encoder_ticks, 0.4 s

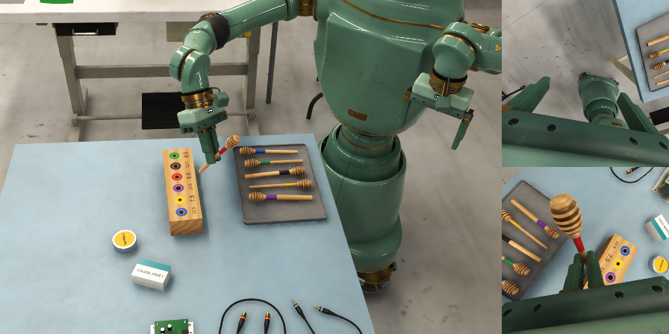R joints 95 27 -63 63 -120 94 -86, 697 -147 955, 24 46 -85, 97 -7 24, 8. L joints 139 52 -101 108 158 -123 99, 464 251 1063, 0 0 -100, 0 -100 0, 110. Torso joints 216. Camera 1465 385 1801, -64 -36 -68, -53 85 5
3125,2360,1333,2763,678,3123,1069,8,3630,2641,894,3278,3850,647,3172,110,216

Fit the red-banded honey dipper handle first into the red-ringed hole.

3040,2422,1455,2734,778,3047,1096,0,3630,2640,894,3278,3850,646,3172,110,216
